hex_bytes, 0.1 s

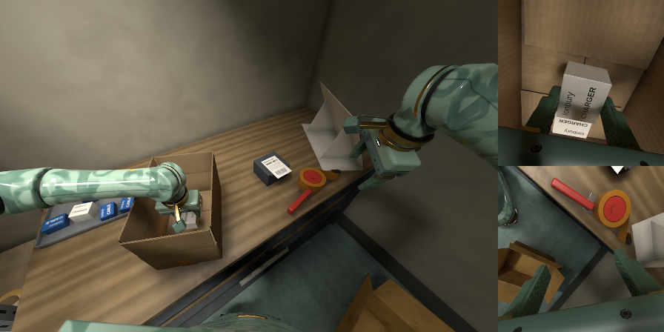R 274 296 283, 2 96 27, 6 -27 96, 80. L -200 503 274, -2 99 14, -99 0 -14, 49. Base. Head 3 45. Camera 578, 0 71 71, 100 0 0

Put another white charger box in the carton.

8008008008008008004558127F6860800800800A44800800800800800
